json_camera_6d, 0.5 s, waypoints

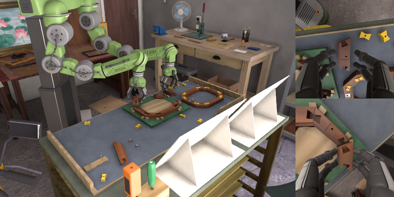R -66 5 1439, -7 88 47, -99 -10 5, 35, tips 18 -25 146, 18 26 146, -18 25 146, -18 -26 146. L 147 -79 1650, 2 89 46, 85 -25 46, 47, tips 18 32 147, 18 -31 147, -18 -31 147, -18 31 147. Base. Camera 1633, -2 -89 -46
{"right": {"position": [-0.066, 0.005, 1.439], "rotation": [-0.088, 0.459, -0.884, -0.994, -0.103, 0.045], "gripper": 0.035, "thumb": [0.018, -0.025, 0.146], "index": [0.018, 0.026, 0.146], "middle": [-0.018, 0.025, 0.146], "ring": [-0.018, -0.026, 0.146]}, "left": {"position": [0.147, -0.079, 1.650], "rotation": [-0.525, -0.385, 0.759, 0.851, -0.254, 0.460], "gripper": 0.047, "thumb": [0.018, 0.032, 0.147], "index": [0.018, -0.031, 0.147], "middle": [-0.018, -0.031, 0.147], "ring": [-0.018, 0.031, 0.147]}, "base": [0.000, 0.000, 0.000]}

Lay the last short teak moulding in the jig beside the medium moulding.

{"right": {"position": [-0.066, 0.010, 1.443], "rotation": [-0.084, 0.464, -0.882, -0.994, -0.101, 0.042], "gripper": 0.020, "thumb": [0.018, -0.011, 0.141], "index": [0.018, 0.006, 0.139], "middle": [-0.018, 0.005, 0.139], "ring": [-0.018, -0.006, 0.139]}, "left": {"position": [0.146, -0.079, 1.650], "rotation": [-0.526, -0.385, 0.759, 0.851, -0.255, 0.460], "gripper": 0.047, "thumb": [0.018, 0.032, 0.147], "index": [0.018, -0.031, 0.147], "middle": [-0.018, -0.031, 0.147], "ring": [-0.018, 0.031, 0.147]}, "base": [0.000, 0.000, 0.000]}
